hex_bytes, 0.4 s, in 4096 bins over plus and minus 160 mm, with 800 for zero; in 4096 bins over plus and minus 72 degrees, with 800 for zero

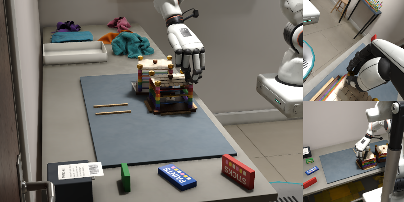R 142 572 1733, 0 100 0, 47 0 -88, 12, tips 21 49 177, 34 81 178, 9 82 177, -14 61 79, -31 60 72. Base. Camera 711, 0 36 93, 100 0 0

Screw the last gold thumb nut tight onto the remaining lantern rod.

80E8097FF80C7FCD14FF7800800800800800800800800800800800800800800800800800800
